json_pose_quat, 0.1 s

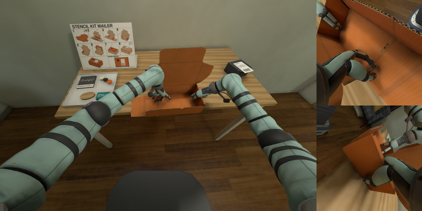R 583 -243 804, 35 1 -94, -7 100 -2, 11, tips 14 32 103, 18 56 105, 4 56 105. L 574 17 811, 13 50 -85, -14 86 49, 51, tips 12 -28 104, 24 -45 102, 6 -136 75. Base. Head 0 46. Camera 148 -2 1337, 58 0 -81, 0 -100 0
{"right": {"position": [0.583, -0.243, 0.804], "rotation": [0.177, -0.036, 0.984, -0.003], "gripper": 0.011, "thumb": [0.014, 0.032, 0.103], "index": [0.018, 0.056, 0.105], "middle": [0.004, 0.056, 0.105]}, "left": {"position": [0.574, 0.017, 0.811], "rotation": [0.079, -0.050, 0.962, 0.258], "gripper": 0.051, "thumb": [0.012, -0.028, 0.104], "index": [0.024, -0.045, 0.102], "middle": [0.006, -0.136, 0.075]}, "base": [0.000, 0.000, 0.000], "head": [-0.001, 0.803]}

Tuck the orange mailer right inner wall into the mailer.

{"right": {"position": [0.597, -0.242, 0.801], "rotation": [0.257, -0.032, 0.966, -0.011], "gripper": 0.032, "thumb": [0.013, 0.014, 0.104], "index": [0.018, 0.069, 0.105], "middle": [0.004, 0.067, 0.105]}, "left": {"position": [0.574, 0.022, 0.804], "rotation": [0.077, -0.042, 0.951, 0.296], "gripper": 0.036, "thumb": [0.014, -0.042, 0.101], "index": [0.015, -0.030, 0.093], "middle": [0.011, -0.122, 0.092]}}
